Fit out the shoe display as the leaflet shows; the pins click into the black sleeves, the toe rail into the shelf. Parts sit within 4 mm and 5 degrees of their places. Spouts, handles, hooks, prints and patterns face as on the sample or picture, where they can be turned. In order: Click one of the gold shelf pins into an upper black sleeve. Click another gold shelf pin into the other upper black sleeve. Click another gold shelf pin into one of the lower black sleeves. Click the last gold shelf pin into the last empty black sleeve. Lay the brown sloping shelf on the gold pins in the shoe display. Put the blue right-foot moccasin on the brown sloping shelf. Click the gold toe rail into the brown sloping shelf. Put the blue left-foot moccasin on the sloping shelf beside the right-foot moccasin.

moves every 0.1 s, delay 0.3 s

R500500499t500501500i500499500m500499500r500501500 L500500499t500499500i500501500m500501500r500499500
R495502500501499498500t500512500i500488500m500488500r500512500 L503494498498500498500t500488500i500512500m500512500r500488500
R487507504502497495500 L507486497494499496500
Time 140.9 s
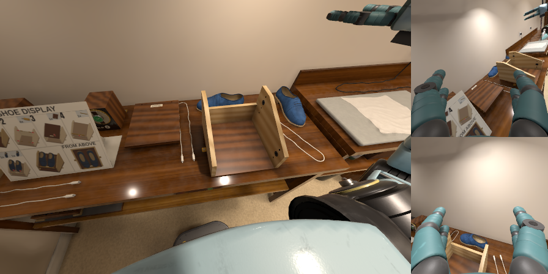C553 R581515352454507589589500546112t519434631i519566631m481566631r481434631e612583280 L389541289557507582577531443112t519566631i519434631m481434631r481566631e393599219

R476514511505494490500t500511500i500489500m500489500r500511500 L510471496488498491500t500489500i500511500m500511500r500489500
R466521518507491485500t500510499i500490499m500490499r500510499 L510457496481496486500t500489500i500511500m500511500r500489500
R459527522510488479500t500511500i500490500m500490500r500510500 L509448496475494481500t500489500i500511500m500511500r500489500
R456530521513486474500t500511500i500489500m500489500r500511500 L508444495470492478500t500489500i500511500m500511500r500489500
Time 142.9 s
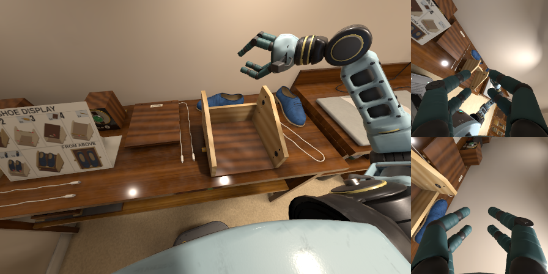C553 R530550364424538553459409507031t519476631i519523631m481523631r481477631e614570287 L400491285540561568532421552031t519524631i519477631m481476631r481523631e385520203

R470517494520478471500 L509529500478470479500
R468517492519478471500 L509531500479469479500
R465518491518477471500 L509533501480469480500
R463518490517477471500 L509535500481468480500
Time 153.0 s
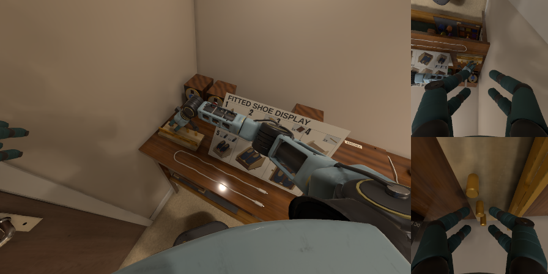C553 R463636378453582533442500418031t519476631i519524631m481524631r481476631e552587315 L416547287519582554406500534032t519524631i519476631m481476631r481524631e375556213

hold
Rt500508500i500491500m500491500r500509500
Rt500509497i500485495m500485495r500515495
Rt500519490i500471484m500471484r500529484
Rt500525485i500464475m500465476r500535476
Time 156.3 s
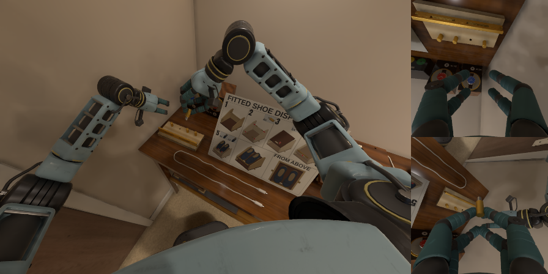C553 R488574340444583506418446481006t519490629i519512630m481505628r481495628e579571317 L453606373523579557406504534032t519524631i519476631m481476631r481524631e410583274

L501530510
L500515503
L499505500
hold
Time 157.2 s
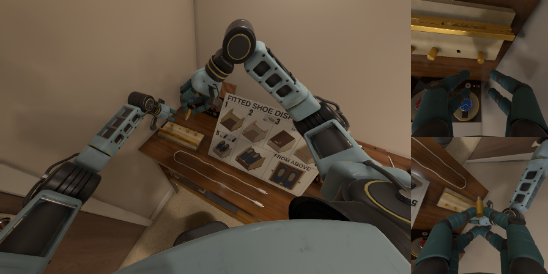C553 R488574340444583505418446481006t519490629i519512630m481505628r481495628e579571317 L455625381520582554406500535032t519524631i519476631m481476631r481524631e421583278

hold
R498499498 L498499499
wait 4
L500505499
L500512501500499500500
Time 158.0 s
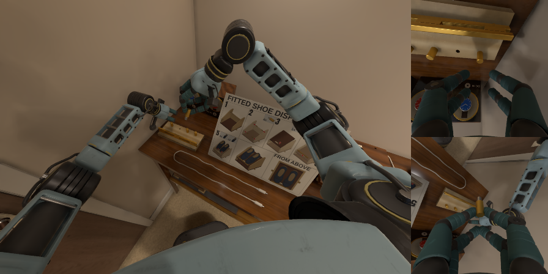C553 R487574340444583505418446481006t519490629i519512630m481505628r481495628e578571317 L455625382520582554406500535032t519524631i519476631m481476631r481524631e421583278

L501520503
L501523504
L501522504
Rt500529481i500455459 L501518502
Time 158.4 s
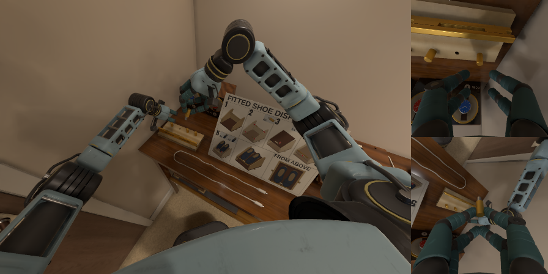C553 R487574340444583506418446481006t519490629i519512630m481505628r481495628e578571318 L455629382520582554406500534032t519524631i519476631m481476631r481524631e422584279

L501511501
hold
hold
hold
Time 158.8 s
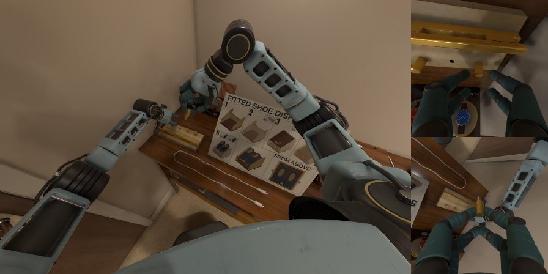C553 R487574340444583506418446481006t519490629i519512630m481505628r481495628e578571317 L455636384520582554406500534032t519524631i519476631m481476631r481524631e426584280

Lt500494500i500506500m500506500r500494500
Lt500488500i500512500m500512500r500488500
Li500512500m500512500r500488500
Lt500491497i500514496m500514496r500486496
Lt500497500i500504500m500504500r500496500
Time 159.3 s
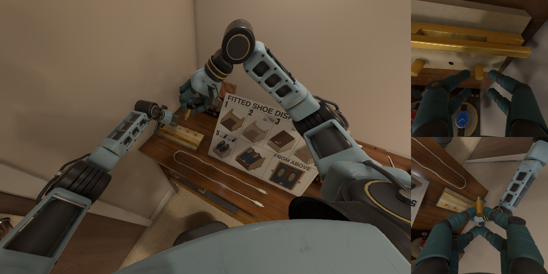C553 R487574340444583505418446481006t519490629i519512630m481505628r481495628e578571317 L455636384520582554406500534022t519519631i519480631m481480631r481520631e426584280

Lt500492497i500512495m500510496r500490496
Lt500483493i500523488m500520490r500480490
Lt500478488i500532480m500527482r500473482
Lt500482490i500528484m500520487r500480487
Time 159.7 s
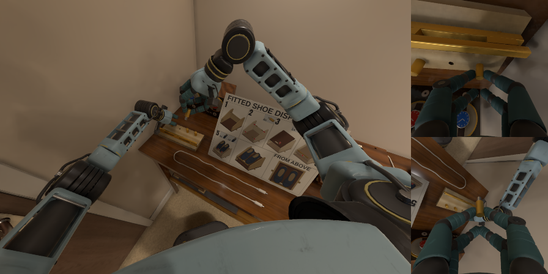C553 R487574340444583505418446481006t519490629i519512630m481505628r481495628e578571317 L455636384520582554406500534010t519513631i519487631m481491630r481509630e426584280

Lt500483493i500526487m500518490r500482490
Lt500485493i500525487m500516491r500484491
hold
Lt500486494i500523489m500515492r500485492
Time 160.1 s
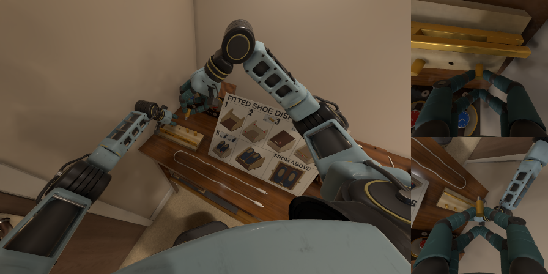C553 R487574340444583505418446481006t519490629i519512630m481505628r481495628e578571317 L455636384520582554406500534008t519511630i519487631m481495628r481505628e426584280

Li500522489m500514492r500486492
L500497498t500483492i500526486m500518490r500482490
L500491498t500474484i500539471m500531476r500469476
Rt500529482i500455458 L500482498t500468478i500546460m500537466r500463466
L500471495499500501500
L500462491498499501500m500537466r500463466
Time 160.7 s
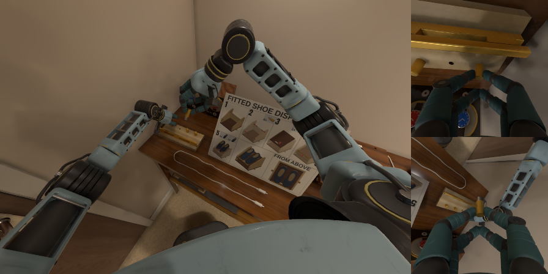C553 R487574340444583505418446481006t519490629i519512630m481505628r481495628e578571317 L455635384520582554406500534007t519511630i519488631m481495628r481505628e426584280

L500450483497498501500i500546459
L499440476496497500500
L498430470495497500500
L497426467493496500500
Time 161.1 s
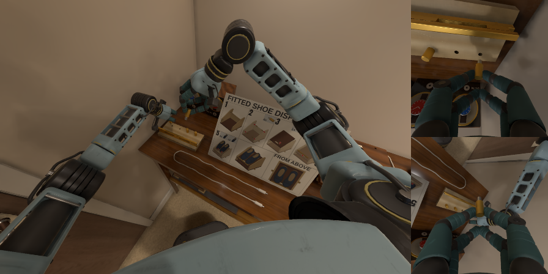C553 R487574340444583505418446481006t519490629i519512630m481505628r481495628e578571317 L455624382518583553406500533006t519510629i519488631m481495628r481505628e421582279

L495425465492495501500
L494425465491494501500
L493425464489493501500
L492425464488492501500
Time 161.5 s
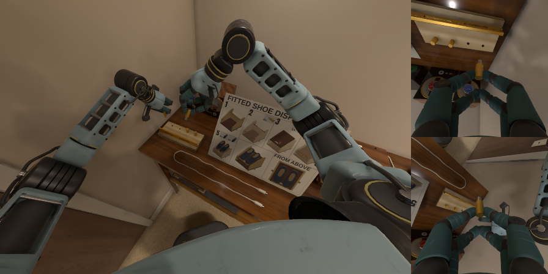C553 R487574340444583505418446481006t519490629i519512630m481505628r481495628e578571317 L454599371515586548404501528006t519510629i519488631m481495628r481505628e414576279

L491425464486490502500e499449509
Re499500500 L489425464485488502500e497435506
L487426464484486502500e497425500
L485426464484485502500e500421494
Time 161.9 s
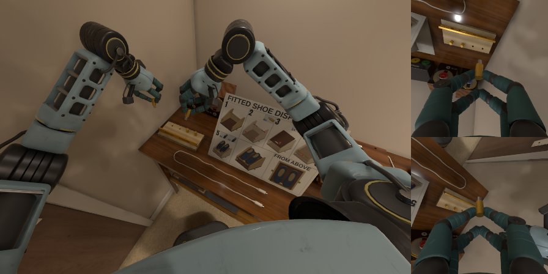C553 R487574340444583505418446481006t519490629i519512630m481505628r481495628e578571317 L451574359510592538402503519006t519510629i519488631m481495628r481505628e412563282

L483427463484483501500e504422487
L482427462485481500500e507420479
L479429461488480498500e507422470
L476429461491479496500e508427462
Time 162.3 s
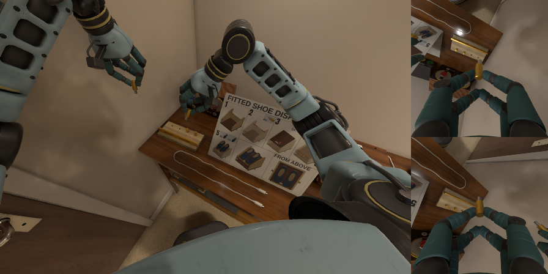C553 R487574340444583505418446481006t519490629i519512630m481505628r481495628e578571317 L447549347502598521400502501006t519510629i519488631m481495628r481505628e411537280

L472433459496480493500e502441457
L469438458500482490500e495455455
L468452459504485489500e483471454
L468468462506488489500e474483454
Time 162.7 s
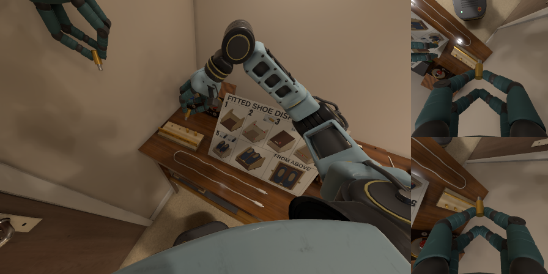C553 R487574340444583505418446481006t519490629i519512630m481505628r481495628e578571317 L439526334502599510403505477006t519510629i519488631m481495628r481505628e412512268

L472490467507491490500t500470480i500546458e465496455
L477510472507493489500e458510457
Ri501455457 L484533477509494487500
L491550480511495485500
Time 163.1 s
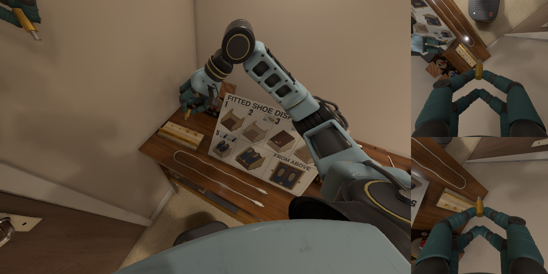C553 R487574340444583505418446481006t519490629i519512630m481505628r481495628e578571318 L428513321513598518409519462006t519510629i519488631m481495628r481505628e404504252

L498563481513496483500
L504568482513497483500
L507562483511498485500
L509550483509499488500
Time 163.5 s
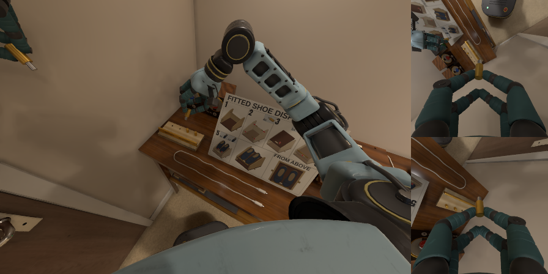C553 R487574340444583505418446481006t519490629i519512630m481505628r481495628e578571318 L424527315527591531417538460006t519510629i519488631m481495628r481505628e386516236

L507531484506499492500
L504514485504500495500
L501504489
L500500494500500499500
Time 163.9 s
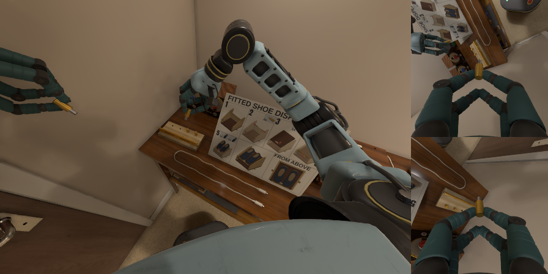C553 R487574340444583505418446481006t519490629i519512630m481505628r481495628e579571318 L427546309540581543425556464006t519510629i519488631m481495628r481505628e377533223

hold
L501499499
hold
B500499499
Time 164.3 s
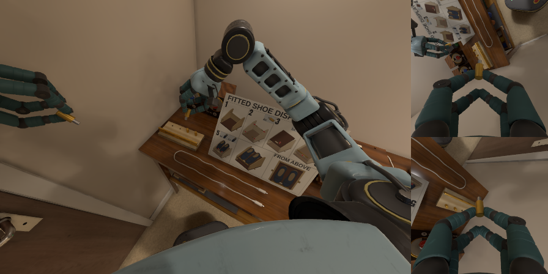C553 R487574340444583506418446481006t519490629i519512630m481505628r481495628e578571318 L427547307542580544426558465006t519510629i519488631m481495628r481505628e376536220

B497494493
B491485481
B484474466
B477464453
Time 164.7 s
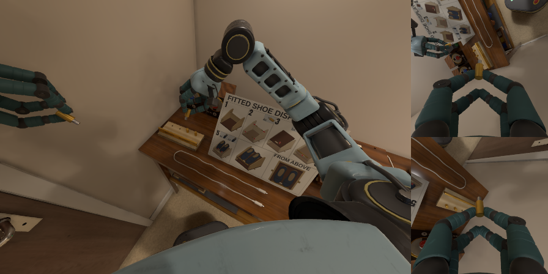C553 R487574340445583506418446481006t519490629i519512630m481505628r481495628e579571318 L427547307542580544427558464006t519510629i519488631m481495628r481505628e377536220

B472456443
Lt500470481i500546457 B468450435
B465446429
B463445427
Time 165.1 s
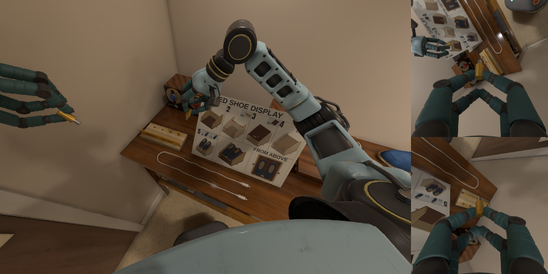C553 R488574340444583506418446481006t519490629i519512630m481505628r481495628e580571317 L428547307542580543426558465006t519510629i519488631m481495628r481505628e377535219

B464446428
B466448432
B470453438
B475460448
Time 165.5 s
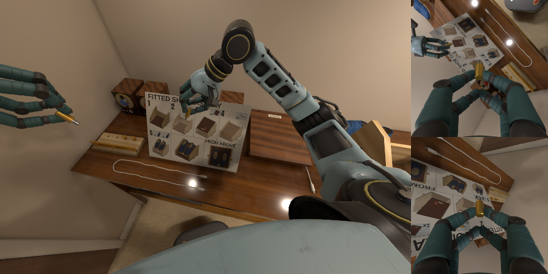C554 R487574340444583505418446481006t519490629i519512630m481505628r481495628e578571317 L427547306542580543426558464006t519510629i519488631m481495628r481505628e376536219

B481470460
B487480473
Rt500528483i501455456 B494490487
B499493492
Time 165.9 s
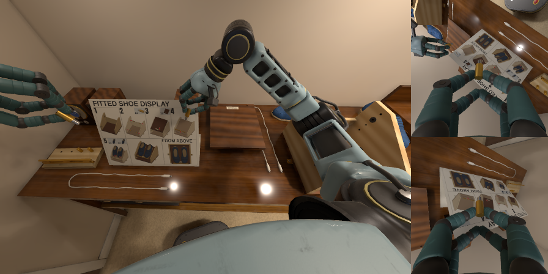C553 R486574340444582505418445481006t519490629i519511630m481505628r481495628e576571318 L426546307541580543426557464006t519510629i519488631m481495628r481505628e374536220

B500487486
B500474472
B499462460
B498452449
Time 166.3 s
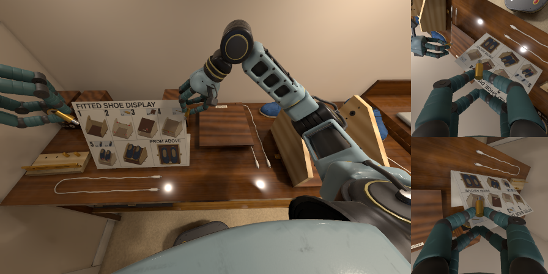C553 R487574341445583506418447481006t519489629i519511630m481505628r481495628e580571319 L427547307542580544427558464006t519510629i519488631m481495628r481505628e378536221

B497444441
B497439435
B496437432
B496437430
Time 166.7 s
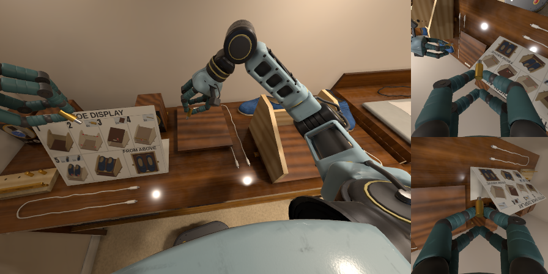C553 R488574340444583506418446481006t519489629i519511630m481505628r481495628e579571317 L428547307541580543426557465006t519510629i519488631m481495628r481505628e376535220

B496438432
Lt500471482i500546456 B497442437
B497448444
B498457453
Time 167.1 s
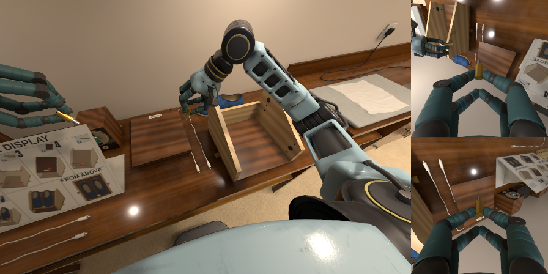C553 R487574340444583505418446481006t519489629i519511630m481505628r481495628e579571317 L427547306542580543426558464006t519510629i519488631m481495628r481505628e376536219

B499467465
B499479477
B500491490
hold
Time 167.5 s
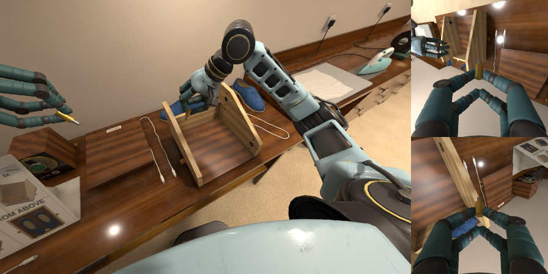C554 R487574340444582505418445481006t519489629i519511630m481505628r481495628e576571317 L427546306541580543426557464006t519510630i519488630m481495628r481505628e374536219

hold
hold
hold
hold
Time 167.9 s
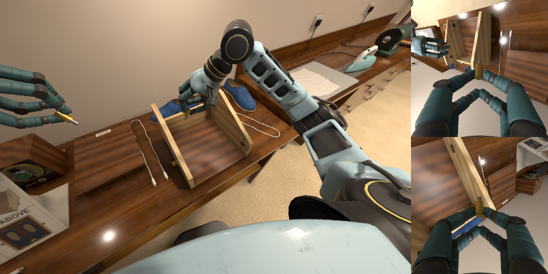C553 R487574340444583506418446481006t519489629i519511630m481505628r481495628e579571318 L427547307542580544427558464006t519510630i519488630m481495628r481505628e377536220

hold
hold
hold
hold
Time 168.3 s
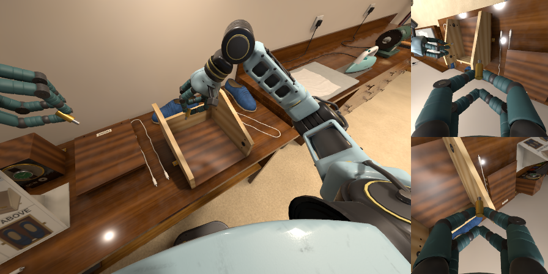C553 R487574340444583506418446481006t519489629i519511630m481505628r481495628e578571318 L427547307541580544426558464006t519510630i519488630m481495628r481505628e376536220

hold
hold
R498505505497502501500
R495511511494504501500
R493516521488508502500
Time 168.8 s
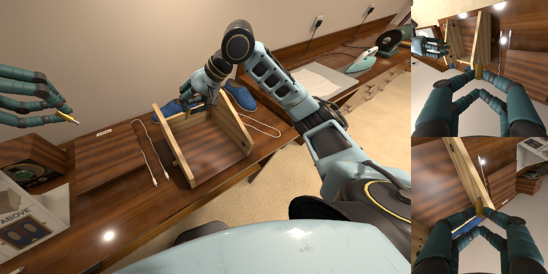C553 R487574340444583506418446481006t519489629i519511630m481505628r481495628e578571318 L427547307542580544426558464006t519510630i519488630m481495628r481505628e376536220

R492518527483512503500
R493521529477516504500
R493523528473519504500
R494525524470521504500
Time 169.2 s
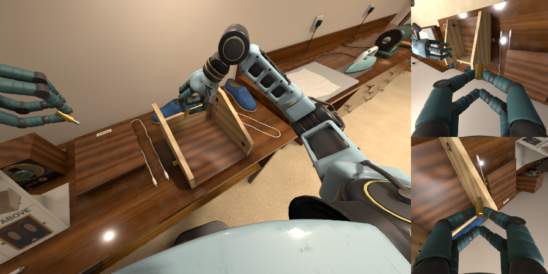C553 R485578345443582501418444491006t519489629i519511630m481505628r481495628e575573318 L427547307542580544426558464006t519510630i519488630m481495628r481505628e376536220

R494525521468522504500
R494526519466523503500
R493528518465522503500
R490532516464521502500
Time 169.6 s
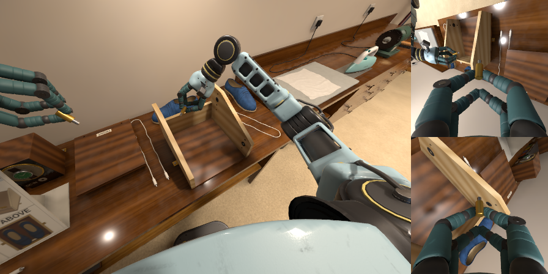C553 R482586354438578488423443528006t519489629i519511630m481505628r481495628e570577318 L427547307542580544426558464006t519510630i519488630m481495628r481505628e376536220

R488536515465520502500
R484538512469517501500 Li500546455
R482536508475513500500i501455455
R481526501484508500500i501455455
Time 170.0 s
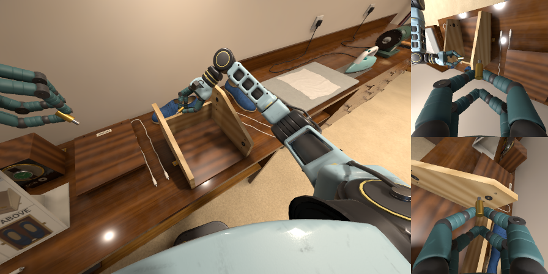C553 R479596361431567473437462568006t519489629i519511630m481505628r481495628e563580318 L427547307541580544426558464006t519510630i519488630m481495628r481505628e376536220

R482515495491505500500i501455456
R488506494496503500500
hold
hold
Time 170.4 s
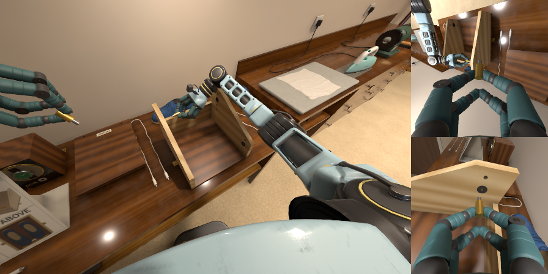C553 R473608363426558465448484584006t519489630i519511630m481505628r481495628e554582317 L427547307541580544426558464006t519510630i519488630m481495628r481505628e376536219

Ri501455456
Ri501455456
Ri501455456
Ri501455456
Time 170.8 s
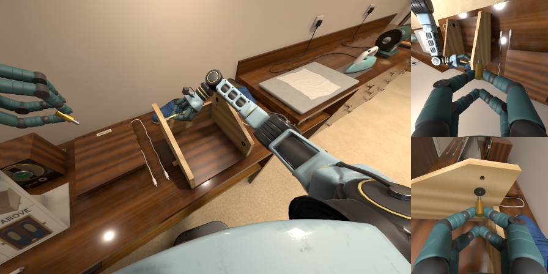C553 R470609362426557465449486585006t519489630i519511630m481505628r481495628e553583317 L427547307542580544426558464006t519510630i519488630m481495628r481505628e376536219

Ri501455455
Ri501455455
Ri501455455
R502499499i501455455
Ri501455455
R502499499i501455455
Ri501455455
Ri501455455
Ri501455455
R500500498i501455455
R496501496499501502500i501455455
R493502494i501455455
R491501493499501502500i501455455
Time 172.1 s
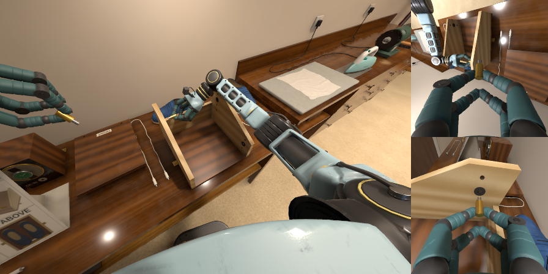C553 R470609362426557465449486585006t519489630i519511630m481505628r481495628e554583317 L427547307542580544426558464006t519510630i519488630m481495628r481505628e376536219

R490500492t499528483i501455455
R489500492i501455455
R488500492500500501500i501455455
R488499491i501455455
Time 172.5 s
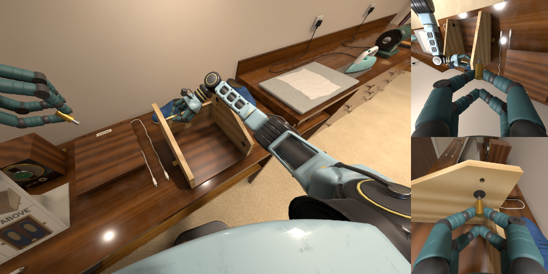C553 R467609360424555465451486586006t519489630i519511630m481505628r481495628e553584316 L427547307542580544426558464006t519510630i519488630m481495628r481505628e376536219

R487499490i501456456
R485499488t501529483i501456456
R485499488i501457458
Rt502533477i500460466
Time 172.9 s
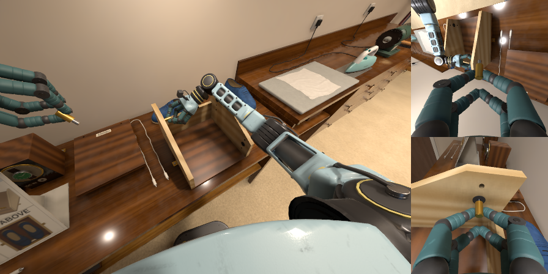C554 R463609358424554465451486586005t517489630i519510629m481505628r481495628e550585315 L427547307541580543426557464006t519510630i519488630m481495628r481505628e375536219

R491497491t502531478i500463469
R501492494t502526481i500468474
R507491497
R509492499 Lt500471483i500546454
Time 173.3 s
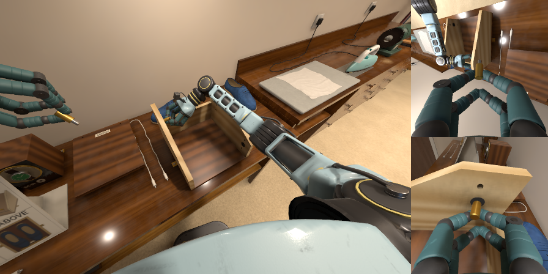C554 R461611356424554465451487586000t518494628i519501623m481505628r481495628e550586313 L427547306541580543426557464006t519510630i519488630m481495628r481505628e376536217

R509492500t501527480i500467472
R508492500t500494502i500512506m500502503r500498503
hold
R507493499
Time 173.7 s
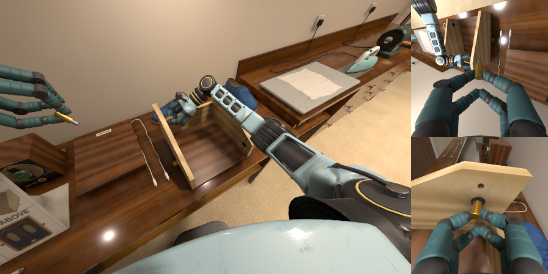C554 R464611358424555465451487586000t518493629i519502625m481505628r481495628e552585314 L427547306542580543427558464006t519511630i519489630m481495628r481505628e377536218

Rt501498501m500498501r500502501
Rt501511495i500484493m500485492r500515492 Lt500469481i500545456
Rt500506498i500490496m500492496r500508496
Rt499499500i500501500m500501500r500499500
